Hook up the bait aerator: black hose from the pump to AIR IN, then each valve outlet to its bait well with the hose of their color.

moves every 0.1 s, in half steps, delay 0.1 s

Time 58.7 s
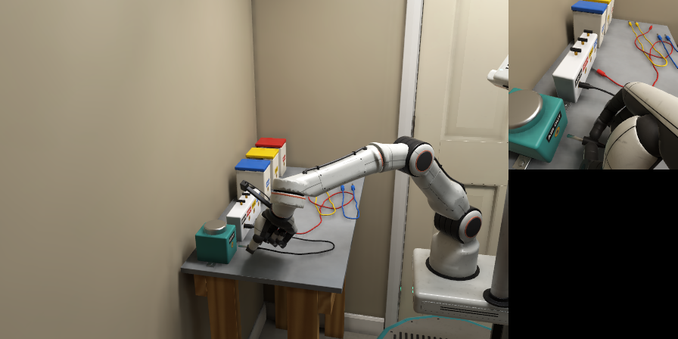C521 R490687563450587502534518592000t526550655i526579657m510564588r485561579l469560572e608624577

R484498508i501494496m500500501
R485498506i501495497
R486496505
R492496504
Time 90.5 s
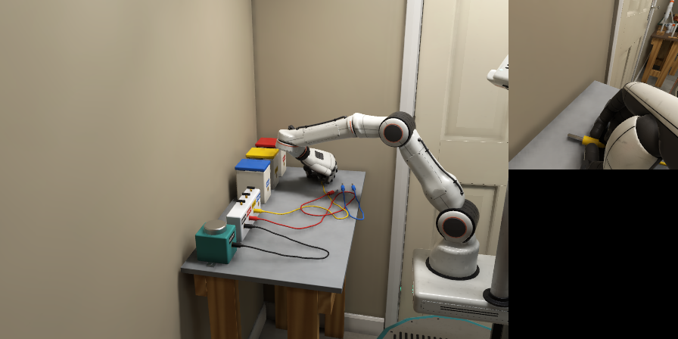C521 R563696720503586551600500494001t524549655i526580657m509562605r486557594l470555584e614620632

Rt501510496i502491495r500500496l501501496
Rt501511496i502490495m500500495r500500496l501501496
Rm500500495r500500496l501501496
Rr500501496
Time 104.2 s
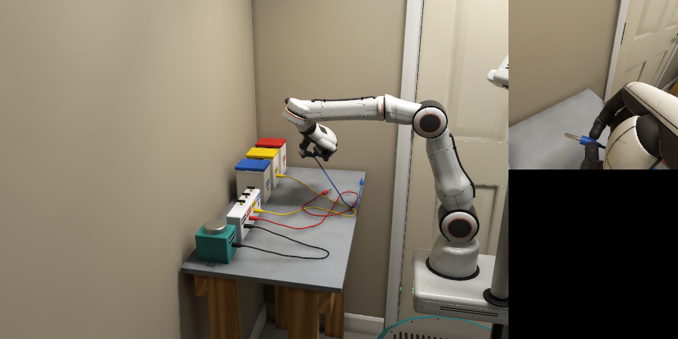C521 R549660685478587545594507533000t525551655i527579657m509564589r485561579l469559572e633607612

R462486457497464508500
R463490452497464508500
R464494448496464509500
R466500445494464508500
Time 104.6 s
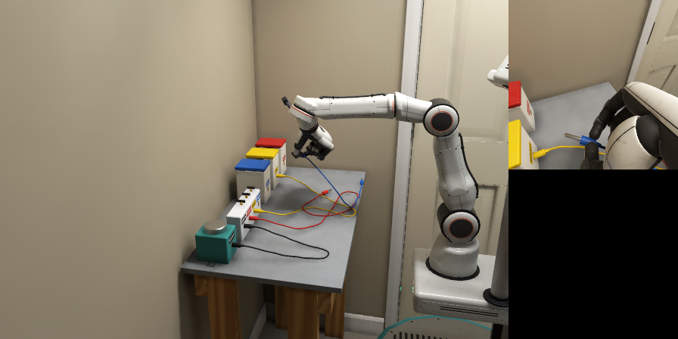C521 R537657674461586534580513559000t525551655i527579657m509564589r485561579l469559572e641604607

R466504442494464508500
R465512436493464510500
R467522430491464508500
R469532424491466506500
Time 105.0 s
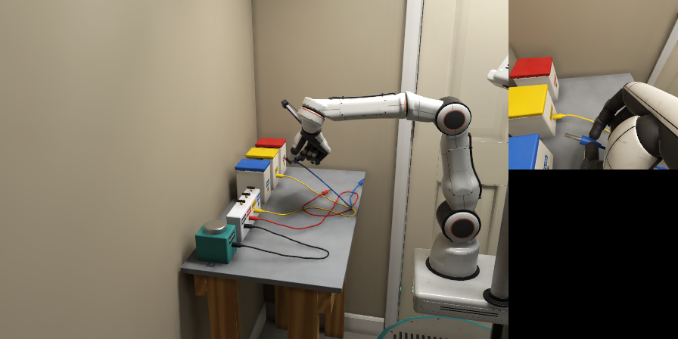C521 R529658661451585520563518576000t525551655i527579657m509564589r485561579l469559572e646603606

R473544420491468506500
R474554421491474506500
R475562426489478504500
R472570437489484502500
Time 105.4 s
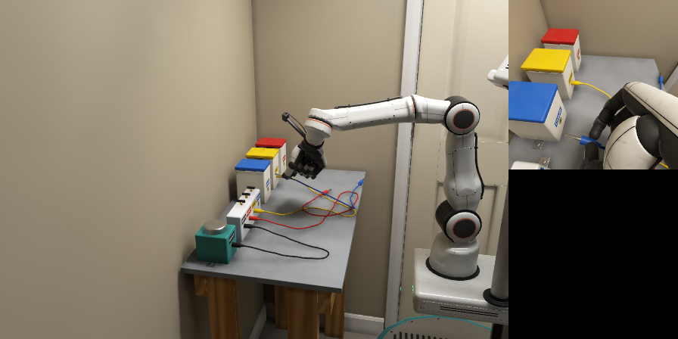C521 R521668641445583502541525587000t525551655i527579657m509564589r485561579l469559572e650602604

R469576452490492497500
R469568472491500496500
R474556488492504497500
R484534498495506496500
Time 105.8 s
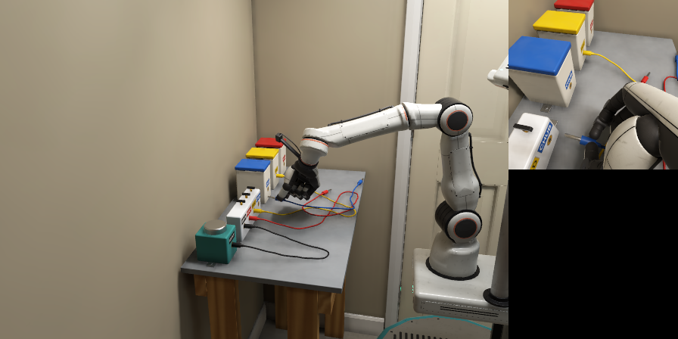C521 R515682632446584495538529588000t525551655i527579657m509564589r485561579l469559572e643603604

hold
R502500501t501510495i501490494
Rt500506497i500493497m500500499
Rt500505497i500495497
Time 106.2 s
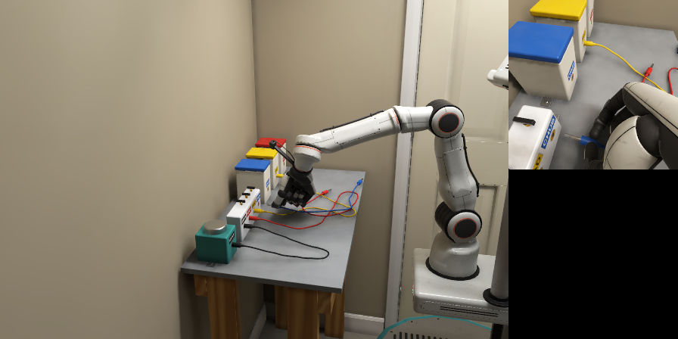C521 R513687632448585494541531586000t525551655i526579657m509564589r485561579l469559572e639604604

Ri501495497
hold
R496496502498494499500
R489492504498488499500
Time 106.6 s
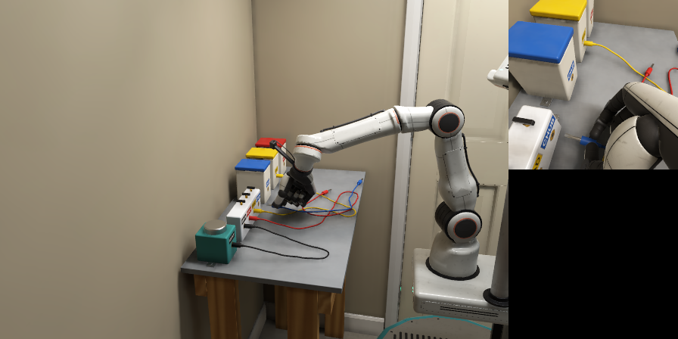C521 R513687632448585494541531586000t524550655i526578657m509564588r485561579l469559572e639604604

R485492506500486497500
R484494505500490497500
R484496505
R485498506
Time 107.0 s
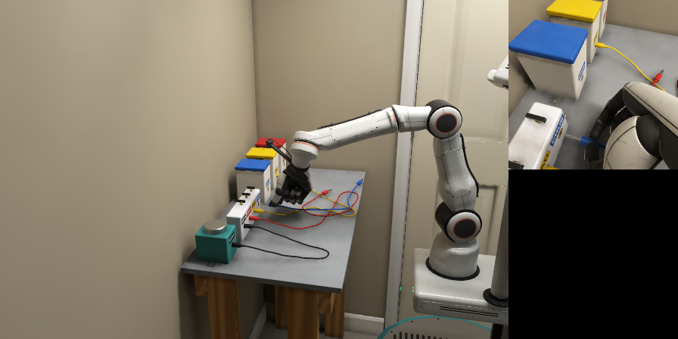C521 R510686633450586489534530589000t524550655i526578657m509564588r485561579l469559572e637605604

R489498504
hold
hold
hold
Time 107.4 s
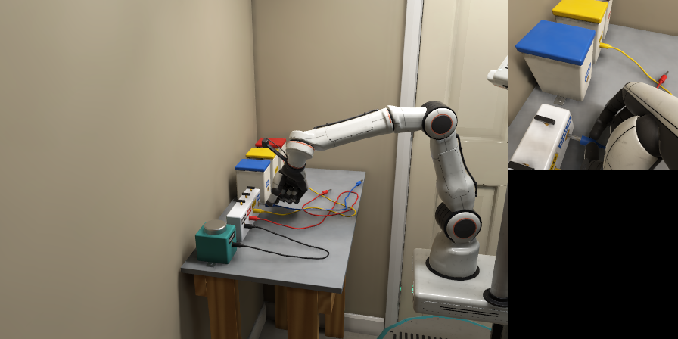C521 R507686634451586489534530589000t525550655i526579657m509564588r485561579l469559572e635606605

R500498500t501507497i501493497m500500501
R496498502t501512494i502489494m500499503r500500501l501500501
R495498504500498500500t502516493i503486492m500499502
R495498504i503485492
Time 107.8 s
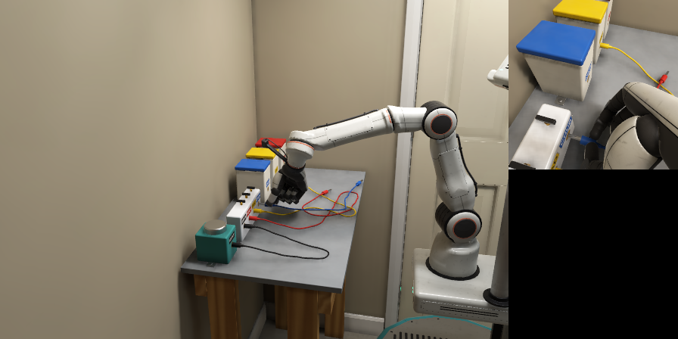C521 R506686634450586489533530589000t525551655i526579657m509563590r485561580l469559573e634606605

R493496502t502516492m500501499r500500499
R492496501l500500499
R490498503t503519490i504481489r500501499
R486498505t503522488i504478486
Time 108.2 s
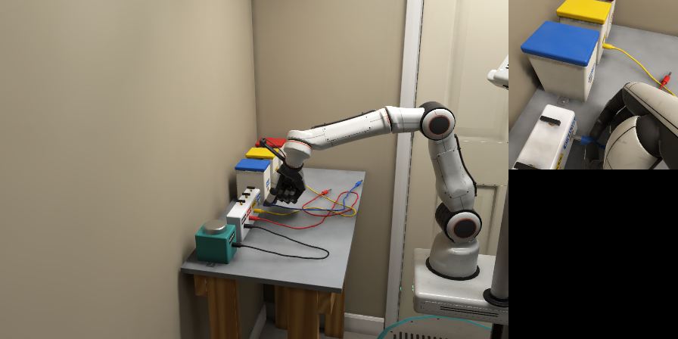C521 R505686634451586489533530589000t524551655i526579657m509564590r486561580l469559572e632606605

R483498502t504525486i505476484
R483498502t505528484i506473482
R483494502t506530482i506470479
R479496504500502503500t507531481i507469478
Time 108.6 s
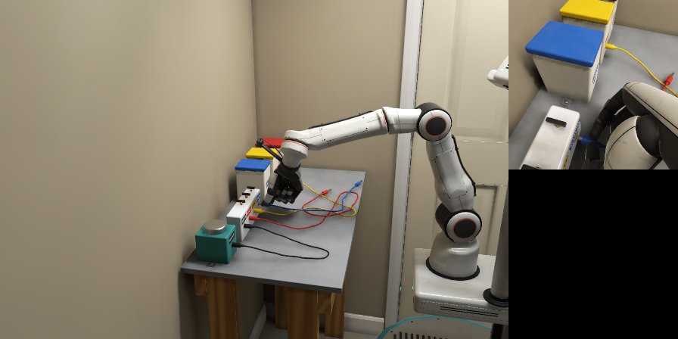C521 R503686635451586489533530589000t523552655i526579658m509564590r486561580l469559572e630607605

R476498505t506531481i507469477
R475498504t507531481
R476496505500498500500
R478496503
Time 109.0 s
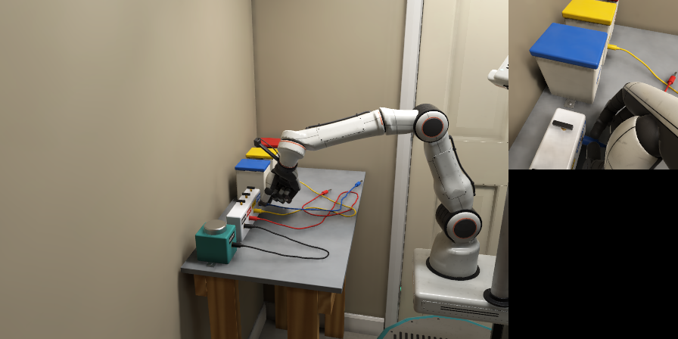C521 R500686635450586490534531589000t522553654i526580658m509564590r486561580l469559572e628608605

hold
hold
R493498500t507523487i505475484
R501498498t503508496i502490495
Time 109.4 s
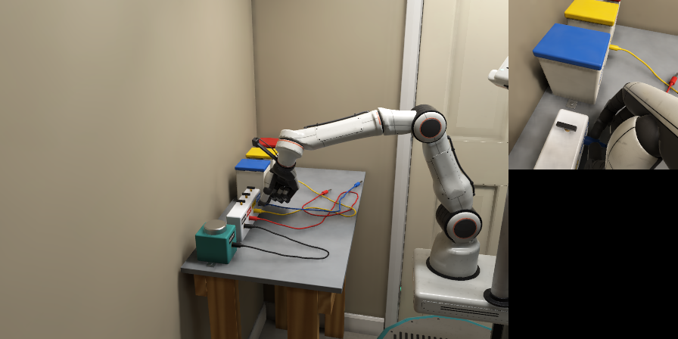C521 R500686636450586489534531589000t520553654i526580658m509564590r486561580l469559572e627608605

R503496500t500499500i500501500
R503496500498500499500
Rt499498500i499502500
R507498498t499497500i499502500
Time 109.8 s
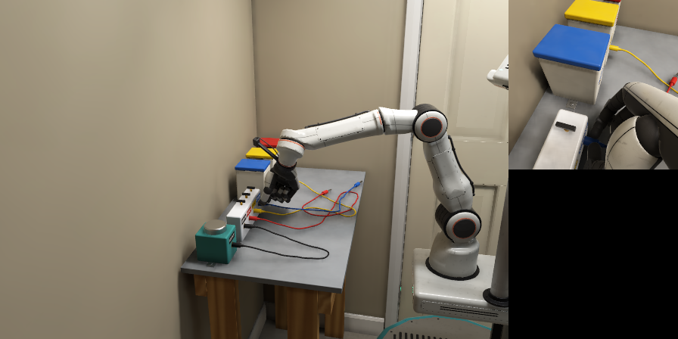C521 R500685636450586489534531589000t520552654i526581658m509564590r486561580l469559572e628608605

R520484497503508500500t500494500i499507499m500499502r500499502l500499502
R536470499503518500500t502489500i499512498m500499508r500500505
R551466508504528498500t503492500i499510498m500497511r500499506l501497507
R562474517505534496500t503495500i499504499m500499510r500499504l501499504
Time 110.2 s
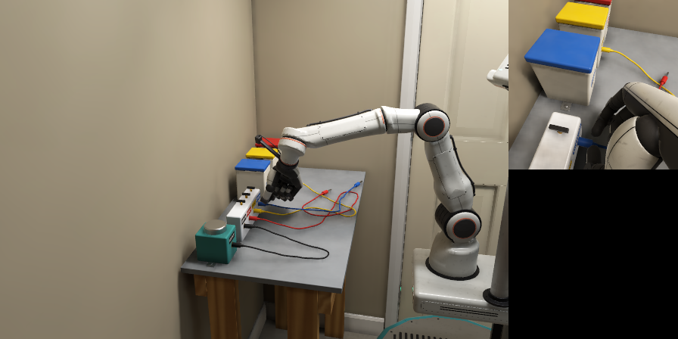C521 R505681636450586495542530586012t521543654i524591657m509563595r486561583l468558574e631607604

R565482523507536498500m500500507r500495506l501498507
R564488528505536496500i500499500m500500504r500497507l501499506
R563494532505536496500t501500500m500500503r500499506
R564498535506536495500r500500503
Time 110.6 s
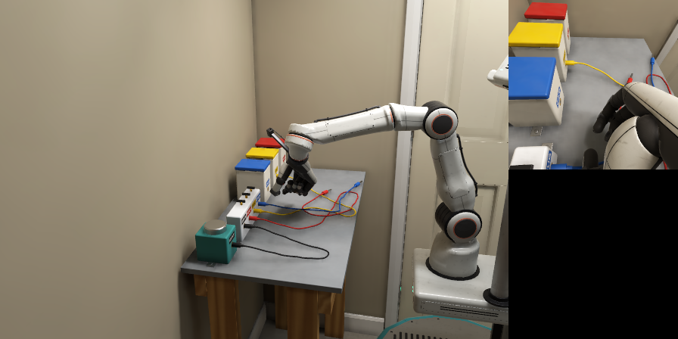C521 R517678641451587509561527575016t523540654i524593656m509562604r486557590l469555582e635605604

R562502537505536494500r500500502l501500501
R561504538504538495500
R561504538505538494500
R561504538505538494500
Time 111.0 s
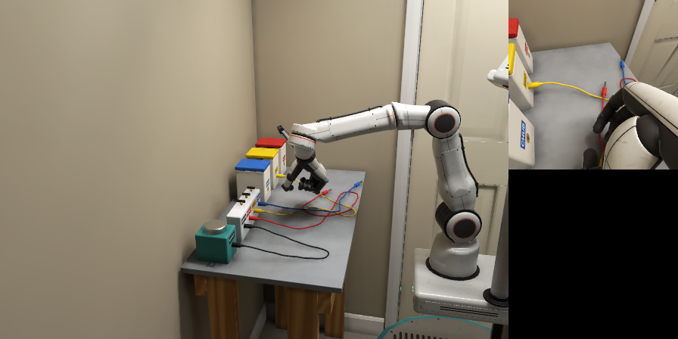C521 R531678649458587524579523556015t524541654i524593656m509562605r486557594l470555584e637605605

R561506538505536494500
R561506538503536492500
R560504540503538492500
R560504540503538492500
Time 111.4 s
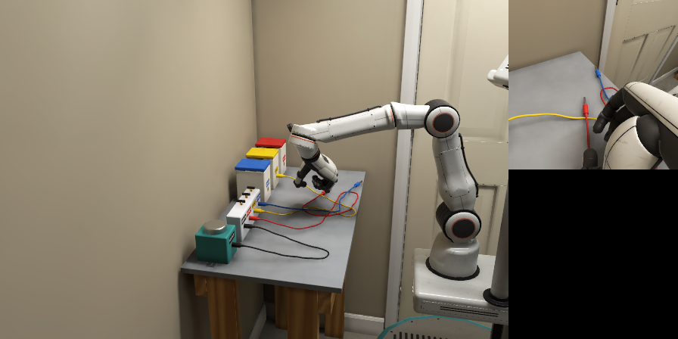C521 R546679659471588538594518530015t524541654i524593656m509562605r486557594l470555584e636605607

R561504538503536492500
R560504540503536492500
R560504540502538491500
R560504540502538491500
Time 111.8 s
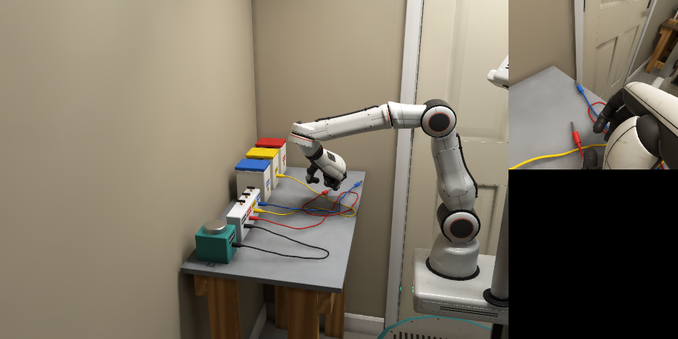C521 R560680668487588545599513504015t524541654i524593656m509562605r486557594l470555584e635606610

R560506540500538493500
R558506539500536493500
R558506539500536493500
R557510537500536493500
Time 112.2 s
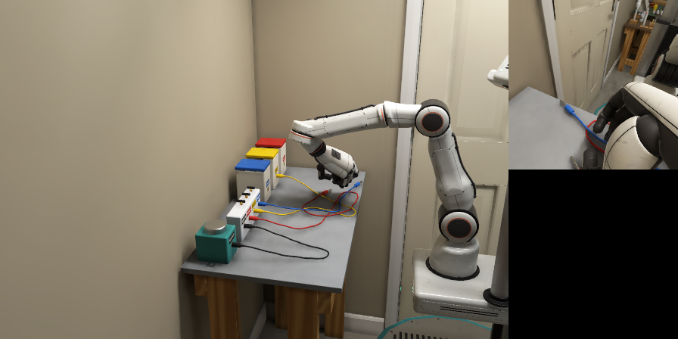C521 R572681675501588547598509480015t524541654i524593656m509562605r486557594l470555584e634606613

R552512537500536493500
R549516534499536492500
R543522530499534492500
R535524526499532494500
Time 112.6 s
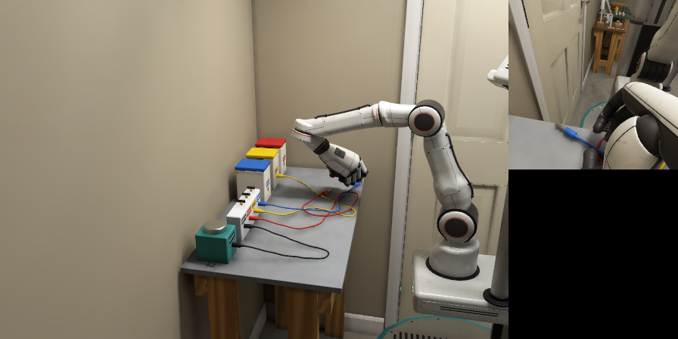C521 R586685684520588542587503451015t524541654i524593656m509562605r486557594l470555584e630609621

R524524518499524494500
R514520511498516496500
R506512505501508498500
hold
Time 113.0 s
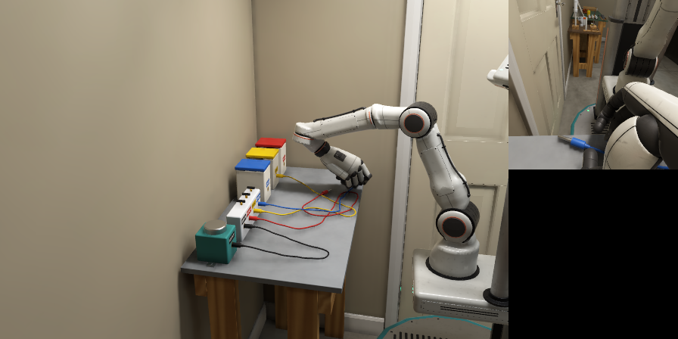C521 R591690687530588537578500437015t524541654i524593656m509562605r486557594l470555584e627611625

R501498498500500500500
hold
hold
R512506511500498500500t500502500i500498500
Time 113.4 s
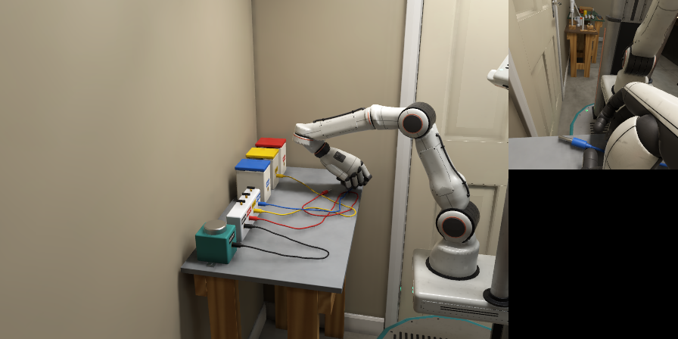C521 R591690687531588538578500437015t524541654i524593656m509562605r486557594l470555584e627611625

R519516522502496501500t500504500i500495500
R518522519
R510522510t500503500i500495500
R505516504i500495500
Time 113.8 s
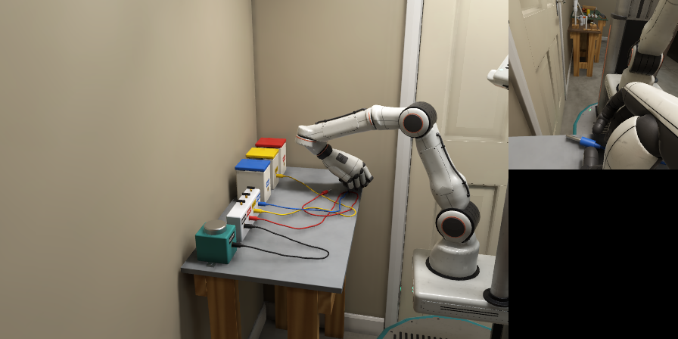C521 R594694691530587539579501438010t524544654i525589656m509562605r486557594l470555584e628611626

Rt500502500i500495500
Rt500503500i500495500
Rt500503500i500495500
Rt500503500i500495500
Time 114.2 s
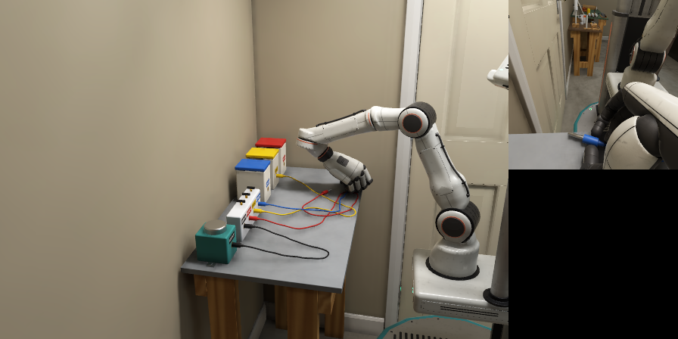C521 R594696691530587539579501438005t524546654i525584657m509562605r486557594l470555584e627611626

Rt500504500i501495500
Ri501495500
Rt501501499i501497498r500500499
Rt501505497i501494496m500500496r500501496l500501497
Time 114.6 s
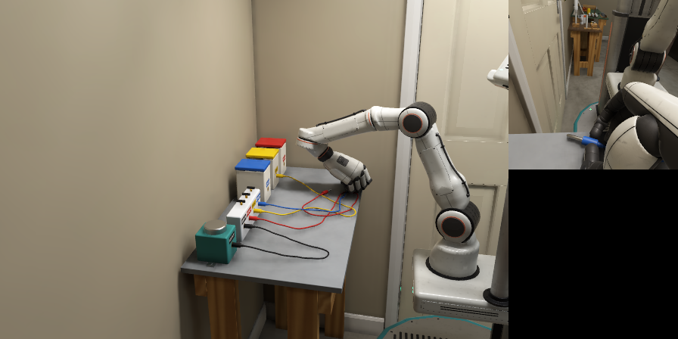C521 R594696691529587539579501438000t524549655i526580658m509562605r486557594l470555584e627611626

Rt501509495i501491494m500499495r500500496l501500496
Rt501510496r500500496l501501496
Rt501511496i502490495m500500495r500500496l501501496
R500494500500498500500m500500495r500500496
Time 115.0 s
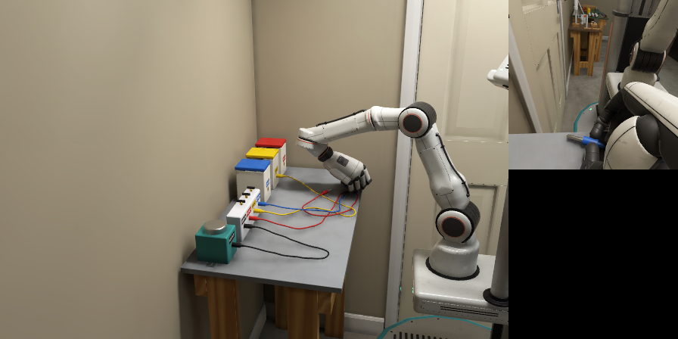C521 R594696691529587539579501438000t524550654i526578656m509561600r486557589l470556580e627611626

R496472499500492500500m500500496r500501496l500501497
R490446497500486500500m500500496r500501496l500501497
R481432496500476500500m500500496r500501496l500501497
R474434498500468500500m500500496r499501496l500501497
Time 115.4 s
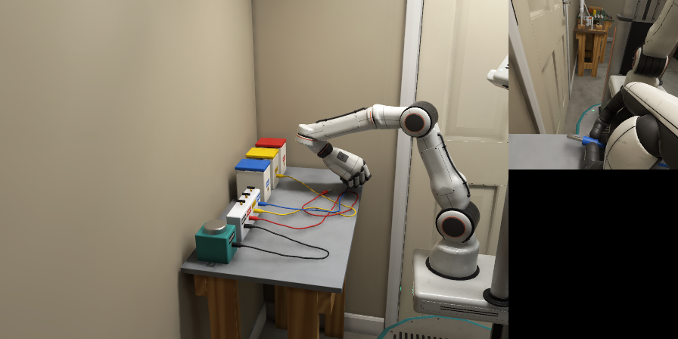C521 R593690691527588540582501443000t524550654i526578656m510561595r486558584l470558576e629610624

R467440500503464500500m500501497l500501497
R466454502504464501500t502511495m500502498r499502498l500501498
R464464501503462502500
R464468498502462501500m500502498r500502499
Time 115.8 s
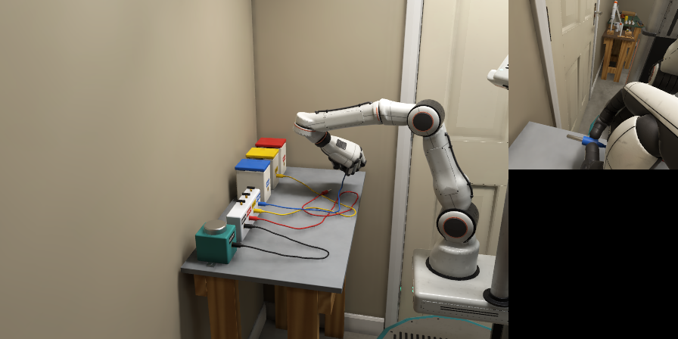C521 R585677692515587546594501467000t524550654i526578656m510562591r486559580l469559573e632608619

R464472495500464503500
R464476495502464504500
R462478491502462504500
R460480487502464504500
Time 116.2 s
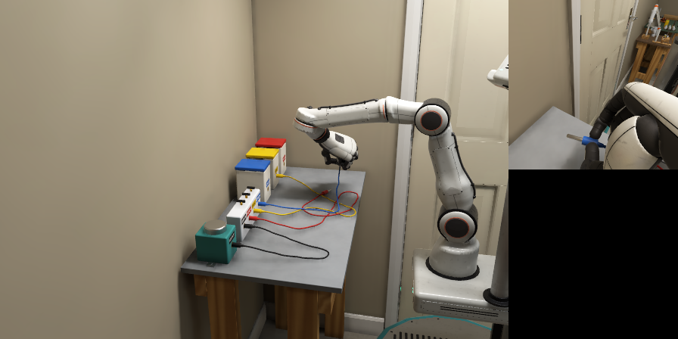C521 R576671691500587549600503494000t524550654i526578656m510564589r486560580l469559572e636606614

R458484486501464506500
R456486482499462504500
R454486481499462504500
R454488478498464506500
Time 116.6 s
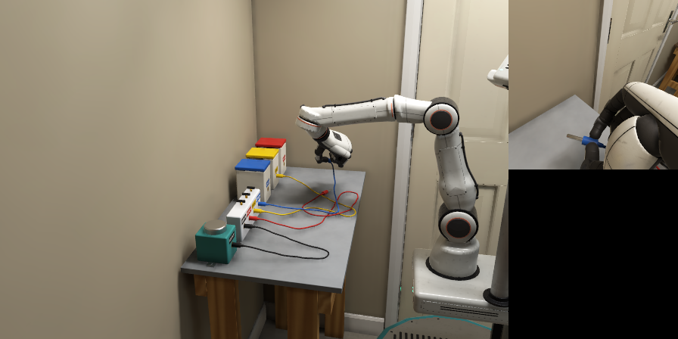C521 R565667688484587547597505523000t524550654i526578656m510564589r486561580l469559572e641604611

R455492476498464506500
R454494475498462506500
R455496474498462506500
R456500472498464506500
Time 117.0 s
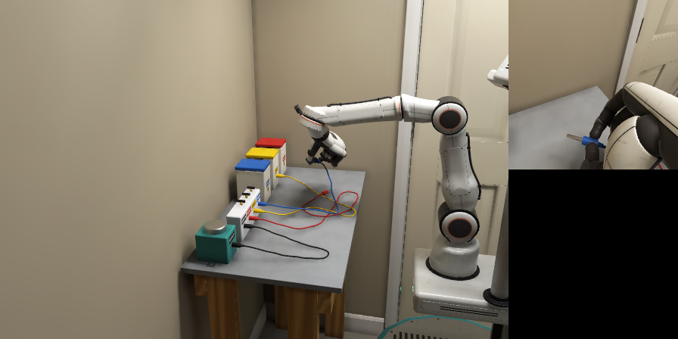C521 R552665682468587538585509552000t524550654i526578656m510564589r486561580l469559572e647603607

R456506469498464506500
R458512469496462505500
R461518468496462505500
R464526468496464505500
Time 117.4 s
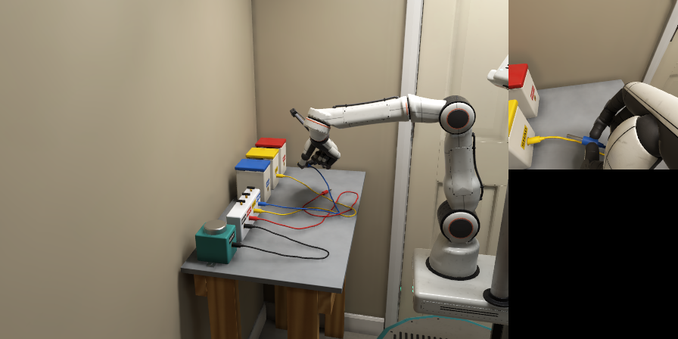C521 R542667675458586528570511571000t524550654i526578656m510564589r486561580l469559572e650603606

R464536465496464505500
R464548465495462504500
R458556469493466502500
R451558478493472500500
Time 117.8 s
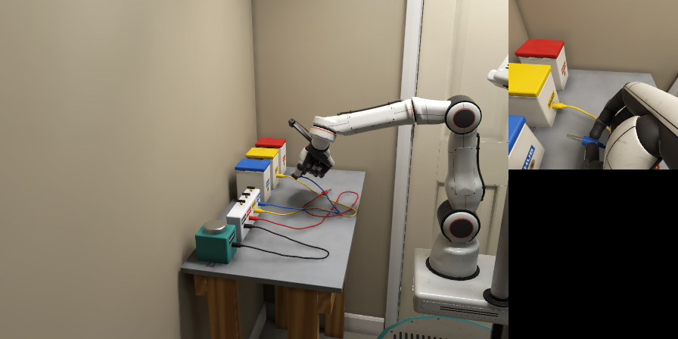C521 R531677666450586511544515588000t524550654i526578656m510564589r486561580l469559572e652602605

R454550491495480496500
R466534502495490496500
R484518505
hold
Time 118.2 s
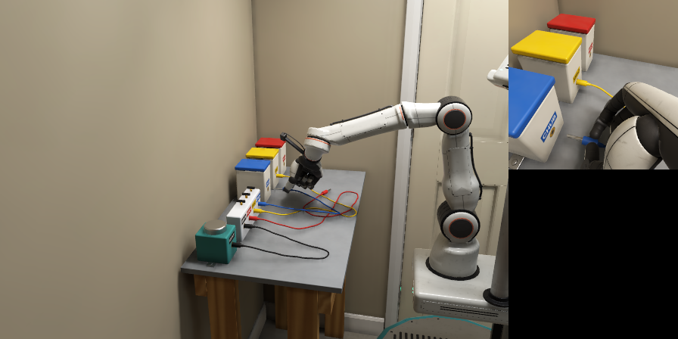C521 R523686663452587502533517593000t524550654i526578656m510564589r486561580l469559572e646603607

R502498501
hold
hold
R496496502
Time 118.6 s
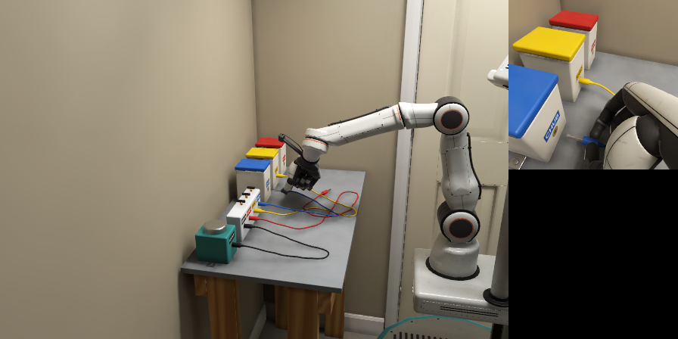C521 R522687664451587501533518593000t524550654i526578656m510564589r486561580l469559572e645603607

R492494504
R489494504500500503500
R486496505
R486496505
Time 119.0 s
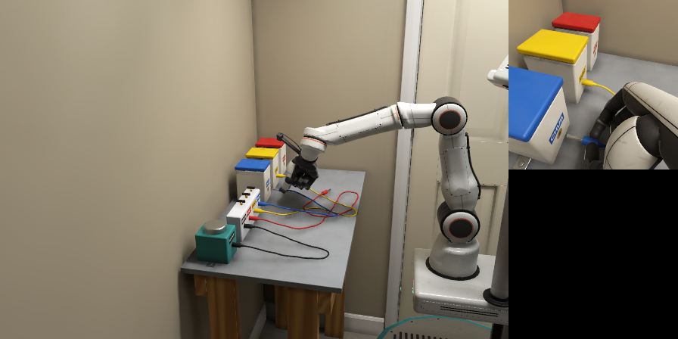C521 R519686665450587501533518593000t524550654i526578656m510564589r486561580l469559572e643604608

R486498505
R489498504
R490498503
R496498502
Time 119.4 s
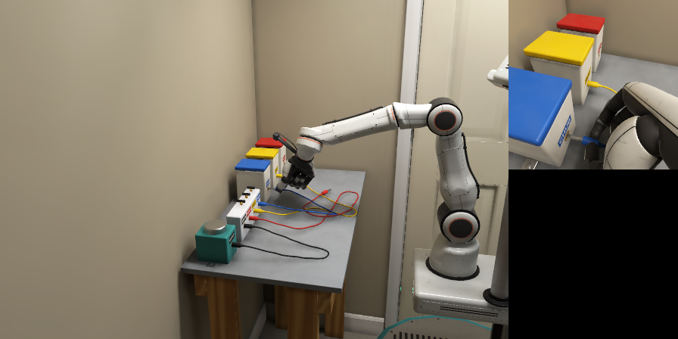C521 R517686665450587501533518593000t524550654i526578656m510564589r486561580l469559572e641604608

R499498502
hold
hold
R500498500t502514493i502487493m500499501
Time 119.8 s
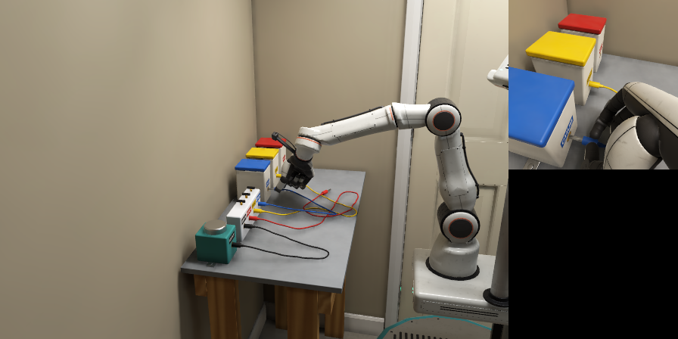C521 R516686666450587501533518593000t524550654i526578656m510564589r486561580l469559572e640604608

R499498502t504524487i505478487m500499502r500500501l501499501
R496498502t505531482i506472481l501500501
R494498501t505531481m499500500r500501500
R493498502t505531482m500501499r499501499l500501499
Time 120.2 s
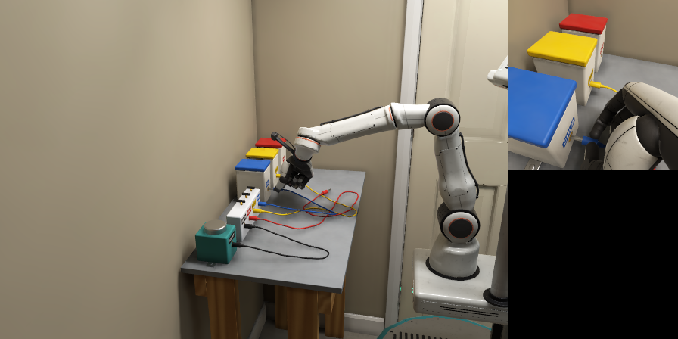C521 R515686666450587501533518593000t524551654i526578657m510563590r486560581l469559573e639604609

R493496502500502500500t504527485i505475484m500501497r499501497l500501498
R489496502t504523488i505478487m500501496r499501497l500501497
R486498502t504520489i504480489m500501498
R483498502t505523487i505477486l501500500
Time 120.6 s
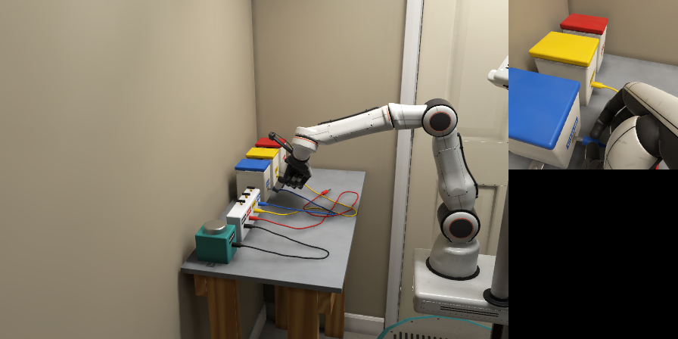C521 R513686666451587502534518592000t524552655i526578657m509565587r485561578l468560571e637605609

R483498502502502501500t505526485i505475484m500500502r500500501
R482496504t506529482i507472481
R478498503t507531480i507470478m500499501l500499501
R475498504t507531481i507469477
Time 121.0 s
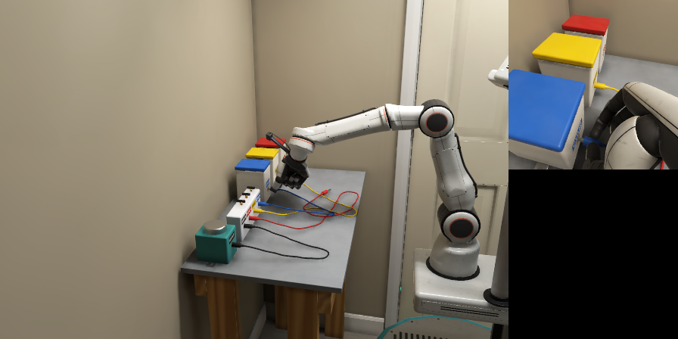C521 R512686667451587503536517592000t522552654i526579658m509565588r486561579l469560571e635606609

R474496505
R476496505
R480496503
R480496503
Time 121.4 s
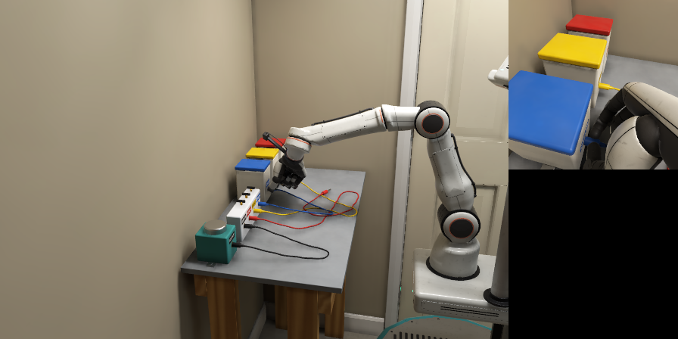C521 R509686668451587503536518592000t521552654i526579658m509564588r485561579l468559572e632607610

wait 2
R492498501500500500500t506523487i505475484
R502498501t502508496i502491495
R503498500t500499500i500501500
R503498500
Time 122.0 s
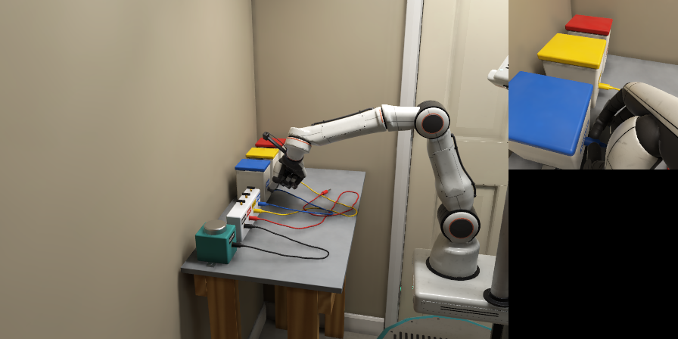C521 R509686668450587503536518592000t521552654i526579658m509564588r485561579l468559572e632606610

Rt499498500i499502500
R507498498500502500500t500498500i500502500
R519482494501508498500t501494500i499507500m500499503r500499502l500499502
R534466491503518500500t502489500i498513498m500499508l502496504
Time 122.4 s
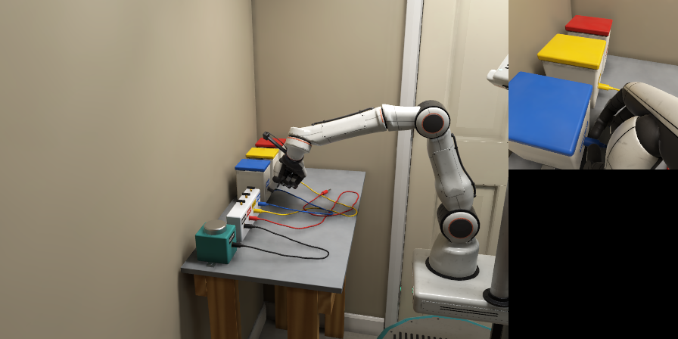C521 R509686668450587503537518591002t520550654i526581658m509564588r485561579l468559572e633606610

R544464491503526500500t503492501i499510499m500499508r500497508l501499506
R550472493504534498500m500500509r500498505l502497505
R548484496505536496500m500500508r500498509l501499508
R544492498502536497500i500499500m500499507r500499507
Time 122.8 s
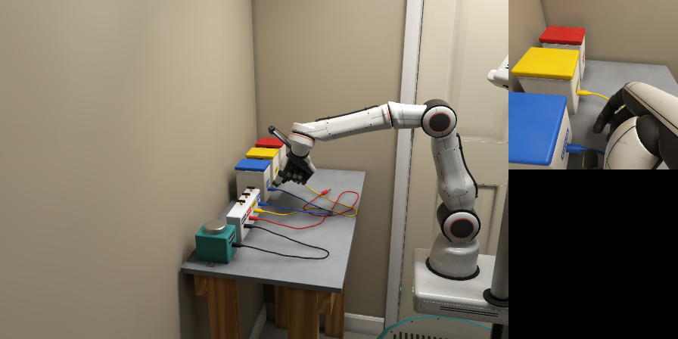C521 R518679666452587514553515583016t523540655i524593657m509563598r486558586l469557578e636605608

R541500498502536497500r500499506
R540502500504538495500m499499502l501500502
R539506502504538495500
R536506502504538495500m500500501
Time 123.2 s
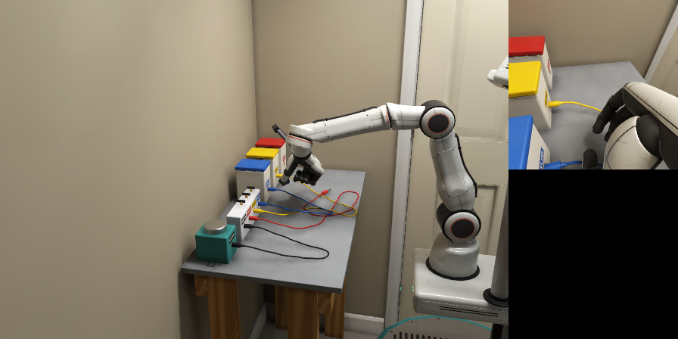C521 R529678667461587531576512563015t524540655i525592657m509561605r486557593l470555584e633606607

R537506500502536494500
R539506502501536496500
R538506503502538497500
R538506503504538495500
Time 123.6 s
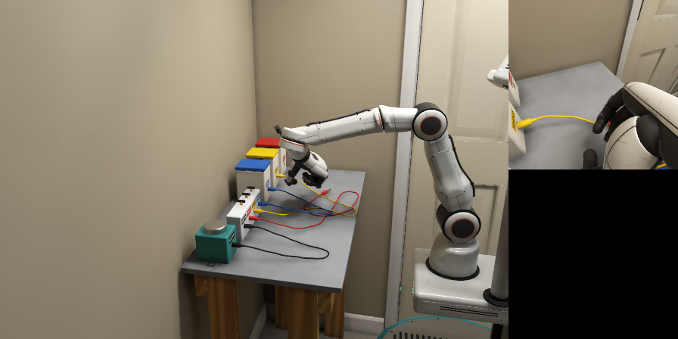C521 R536680667471587540589509544015t524540655i525592657m509561605r486557594l470555584e629608608

R539506502502538494500
R538504503501538496500
R536506505501536496500
R538508503499536494500
